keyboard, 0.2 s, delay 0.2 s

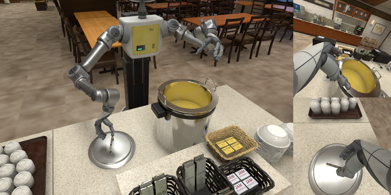R -213 761 686, 36 86 -38, -91 40 5, 41, tips 14 22 134, 25 79 135, 6 80 135, -11 80 131. L 330 379 935, -57 61 -55, -63 11 77, 104, tips 9 10 133, 25 -112 135, 7 -113 135, -11 -113 131. Camera 857, 0 58 81, 100 -1 0

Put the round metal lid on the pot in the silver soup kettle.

R> d7 f16 s8 x10 thumb 1 5 1 index 0 -4 0 middle 0 -3 0 ring 0 -7 0
